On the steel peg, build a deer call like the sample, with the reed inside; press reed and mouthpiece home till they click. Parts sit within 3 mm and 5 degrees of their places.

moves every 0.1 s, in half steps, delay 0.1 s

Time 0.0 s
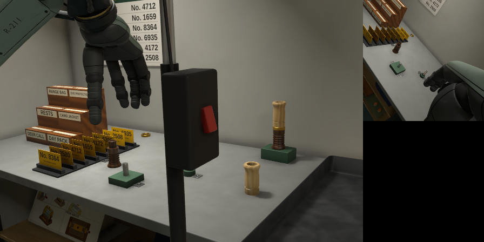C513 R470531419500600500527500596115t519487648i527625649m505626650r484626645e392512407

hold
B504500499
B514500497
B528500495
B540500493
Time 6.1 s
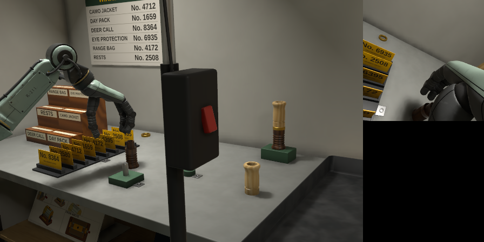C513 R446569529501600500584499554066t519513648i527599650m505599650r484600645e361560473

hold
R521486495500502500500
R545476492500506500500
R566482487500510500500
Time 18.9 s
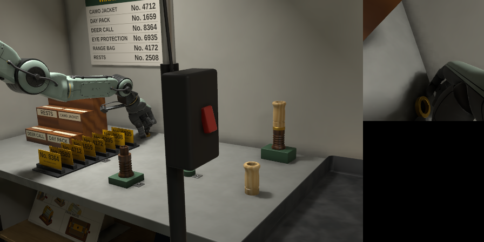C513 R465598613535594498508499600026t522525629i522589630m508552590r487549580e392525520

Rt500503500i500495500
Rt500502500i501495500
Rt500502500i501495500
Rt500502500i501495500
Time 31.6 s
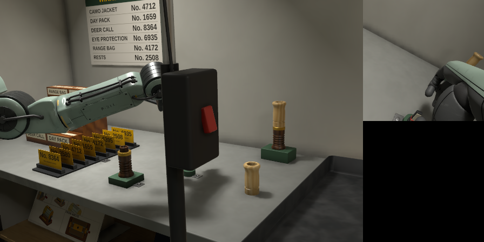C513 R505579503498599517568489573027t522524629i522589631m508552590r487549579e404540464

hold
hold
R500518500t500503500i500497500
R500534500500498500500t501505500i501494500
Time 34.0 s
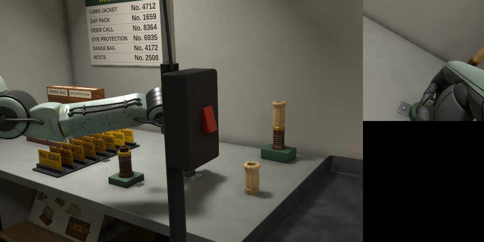C513 R505593503499598517567488573000t523542628i525564631m508552585r487549575e403541463

R497498500t503523486m500500496r500501497
R497488500m500500496r500501497
R497474500
R493462499i505476482m500501497r500501497
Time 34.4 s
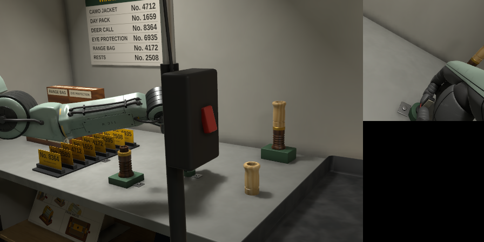C513 R505592503499598517567488573000t523542629i525564631m508552579r487550571e403541463

R484458499
R464450498
R445444496500502500500m500501499r499501499
R432438492
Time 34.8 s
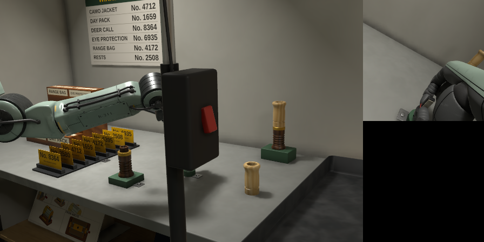C513 R501582503499598517567487573000t523542629i525563632m508553576r487551568e400543463

R424436488
R418444483
R411456479500498503500
R405468476
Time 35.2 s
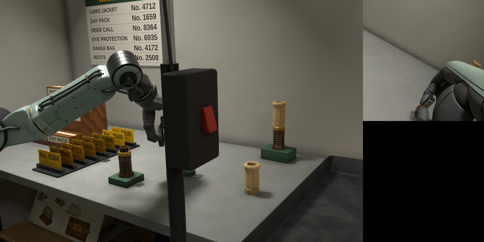C513 R485569500501599517568487572000t523542629i525563632m508554576r486551568e388551462

R405480476
R423494481
R446506489
R473508494
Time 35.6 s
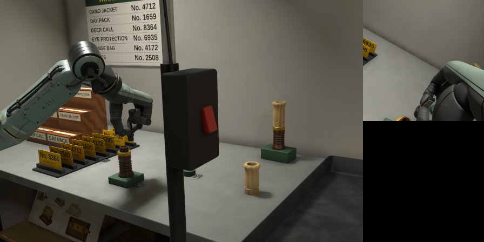C513 R465564496501598517568487573000t523542629i525563632m508554576r486551567e375557460

R491504498
hold
R500500500
hold
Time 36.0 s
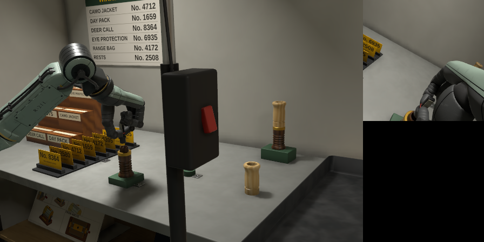C513 R462565495499598517567488573000t523542629i525563632m508554576r486551567e372558460

R501506501499500501500
R504514501
R504516501499500501500
R500514500
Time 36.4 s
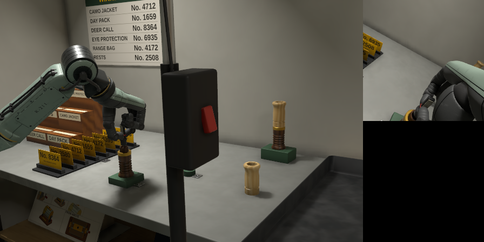C513 R462567495498599517567489573000t523542629i525563632m508554576r486551567e372558460

R500516500
R500520500
R499524499
R499526499
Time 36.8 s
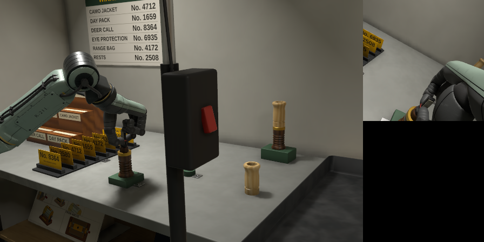C513 R462571495498599516567489573000t523542629i525563632m508554576r486551567e371558460

R497534500
R497544500
R499544499
R499540499
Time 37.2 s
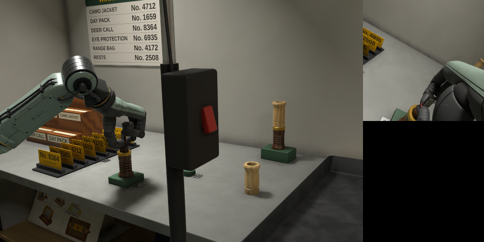C513 R462572495500599517567488573000t522542626i525564631m508554576r486551567e370559460

R500528500t503523489i505477484
R500512500
R500498500
R500486500
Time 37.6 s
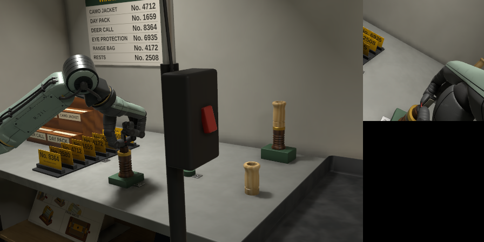C513 R462572495498599516567489573000t522542627i525564631m508554576r486551567e370559460

R500484500
hold
hold
hold
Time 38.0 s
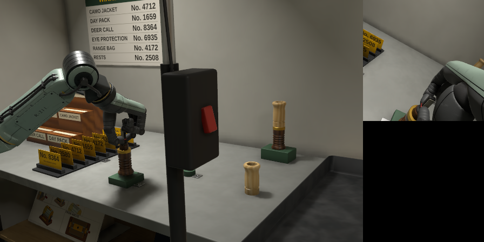C513 R462570495498599516568489573000t522542628i525564632m508554576r486551567e371559460

R500508500
R500514500
hold
R500502500
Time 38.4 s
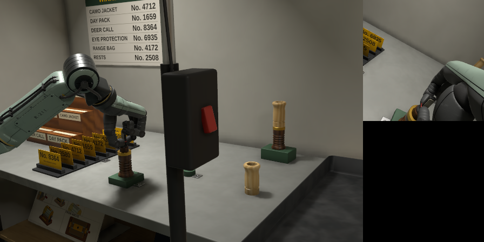C513 R462572495498599516568489573000t522542628i525564632m508554576r486551567e370559460

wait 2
R500502500t502512494i503487492
Rt500500499i500499500
Rt500499500i500501500
R500500500t500499500
R500488500t500499500i500501500
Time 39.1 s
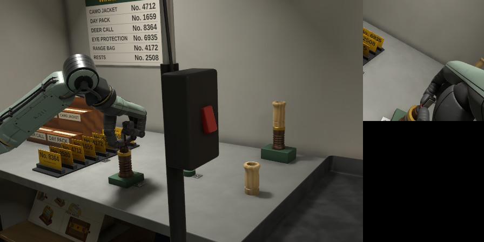C513 R462572495498599516568489573000t522541628i525565632m508554576r486551567e370559460

R500470500t500499500i500501500
R500452500t500495500i499505500m500500501r500500501
R500446500t500492501i498512499m500499506r500498505
R500456500t500491502i498513499m500499507r500499506
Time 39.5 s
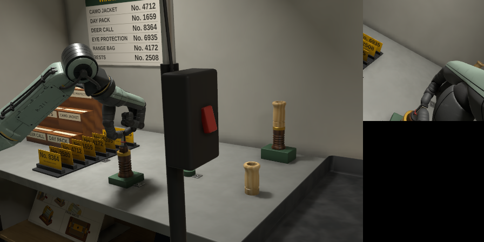C513 R462564495499599516568489573005t522537628i524569632m508554576r486551568e373558460

R500470500t501490501i499512499m500500507r501499506
R500484500t500494500m500500507r501499506
Rt500498499m500499506r500499505
Rt500501500m500499504r500499504
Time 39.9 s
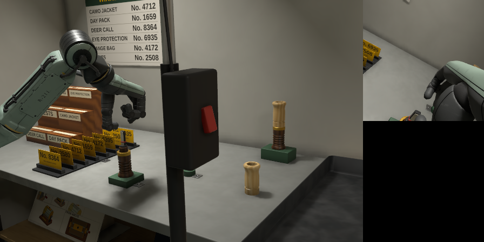C513 R462559495498599516568489573022t522527629i523583631m508553586r487549577e377556460

Rt501502500
Rt500502500m500500501
Rt500499504i499504506m499500505
Rt500487515i501517517m499503525
Rt502473520i501532518m498527549
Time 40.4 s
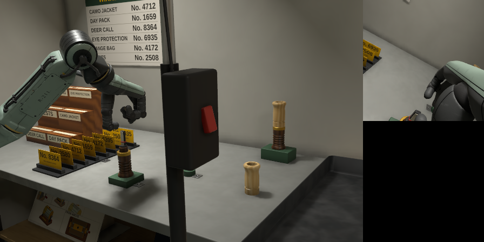C513 R462559495498599516568489573020t522529630i523584633m508552591r487548579e377556460

Rt498466513i504534509m500564551
Rt498474503i507518502m501560531
Rt497487498i507508498m502542508
Rt498494498i504503499m501518500
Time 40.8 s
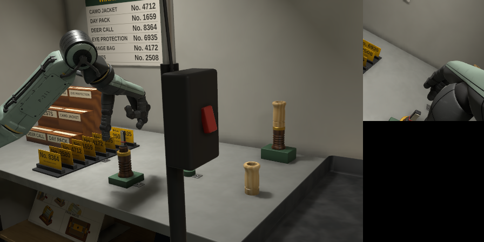C513 R462559495498599516568489573103t521493649i527623650m507607650r487548579e377556460

Rt499497499
hold
R503500500t500505501i500496501m500499500
R522502493499506499500t500510501i500492501m500495500
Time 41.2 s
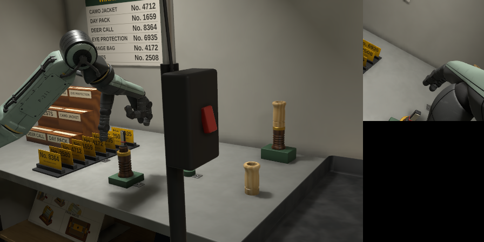C513 R462559495498599516568489573115t520487647i530626649m508625650r487548579e377556460

R547506483499514499500t500512501i500489501m500492500
R574510475496522499500t500511500i500490500m500490500
R592514470496528499500t500511500i500490500m500490500
R599514468496528499500t500511500i500490500m500489500
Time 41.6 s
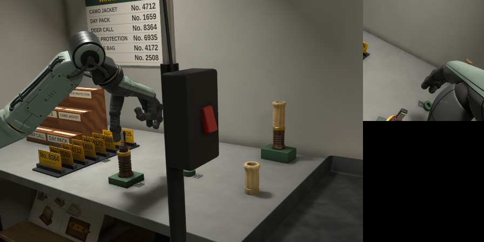C513 R472560492500599515574490566095t520501649i530613650m508617650r487548579e381554460

R602514468494530497500i500490500m501489500
R603514466493530496500t500506500i500495500m501489500
R602514468493530496500i500495500m500495500
R602512468494530497500t499500500i500499500m500499500
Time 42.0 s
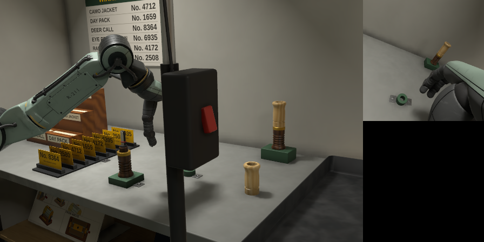C513 R494564484503599511587492549071t520512649i530602650m508602650r487548579e392548460

R602512468494530497500t500508500i500495500m500497500r500500499
R603512466494530497500t500500501i501500500m500499500r500500501
R602512468494530497500t500499500i501500500m500499500
R595510470494528497500i500501500r500500501
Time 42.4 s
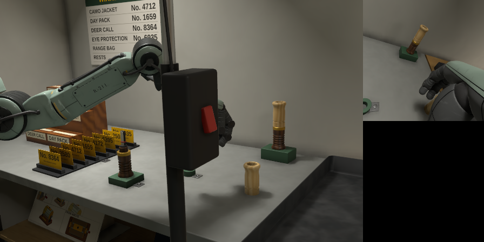C513 R517567477504600506596495529063t519517649i531598650m508599650r487548579e406539460

R584510473494526497500
R574510478494522497500
R560512481496518496500
R545510486497514497500
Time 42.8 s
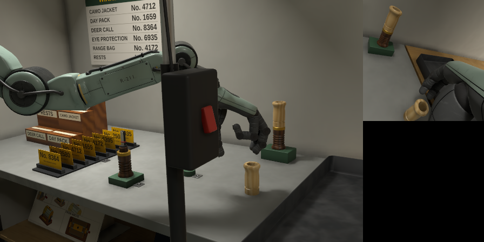C513 R536569470504600502599496510067t519513649i531599650m508599650r487548580e419525461

R522506493
hold
hold
hold
